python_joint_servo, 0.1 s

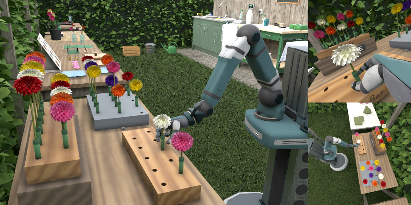R joints -22 25 127 -40 72, 598 254 41, 41 78 -47, 89 -47 0, 14, tips 15 26 124, 16 67 125, 6 43 68. Torso joints 490. Base. Camera 717 1318 581, -7 -94 -34, -100 7 1
arm.servo_j([-0.379, 0.444, 2.217, -0.701, 1.259])
arm.gripper.move(0.014)
arm.move_thumb(0.015, 0.026, 0.124)
arm.move_index(0.016, 0.067, 0.125)
arm.move_middle(0.006, 0.043, 0.068)
torso.move(0.490)
base.move(0.000, 0.000, 0.000)

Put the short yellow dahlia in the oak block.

arm.servo_j([-0.370, 0.428, 2.242, -0.711, 1.258])
arm.gripper.move(0.018)
arm.move_thumb(0.015, 0.023, 0.124)
arm.move_index(0.016, 0.070, 0.125)
arm.move_middle(0.006, 0.043, 0.073)
